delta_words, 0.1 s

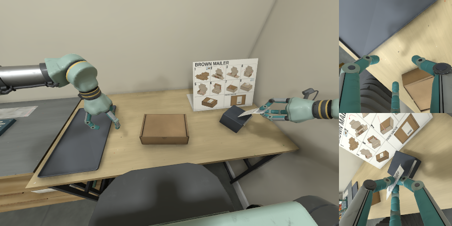R 423 356 361, -36 67 65, 33 74 -58, 0, tips 0 -10 146, 6 3 146, -6 3 146. L -272 391 324, 0 100 0, -3 0 100, 81, tips 0 49 147, 42 -24 147, -42 -24 146. Base. Camera 531, 0 72 70, 100 0 0

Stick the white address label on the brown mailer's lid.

R left 50 up 5 away 11 tipnear 1 cw 5 tipright 1t500504498i494497497m506497497 L right 0 tipaway 0 open 1t500500500i500500500m500500500 B500500500
